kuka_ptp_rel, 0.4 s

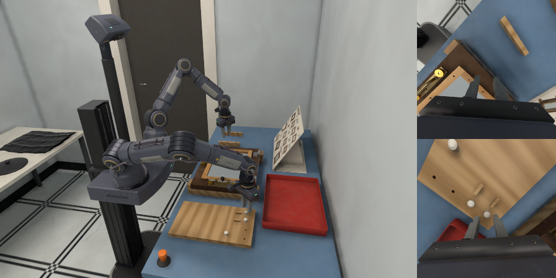R joints 4 70 21 65 -49 59 -10, 601 -111 62, 0 0 -100, -70 71 0, 31. L joints 44 29 17 99 -36 48 -54, 413 440 153, 1 0 -100, 73 68 1, 31. Torso joints 596. Base. Camera 692 -1090 907, -22 87 -45, 97 22 -5

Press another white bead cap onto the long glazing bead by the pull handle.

R: PTP_REL {A1 0.23, A2 2.49, A3 -1.13, A4 -0.50, A5 -0.76, A6 -2.64, A7 0.39}
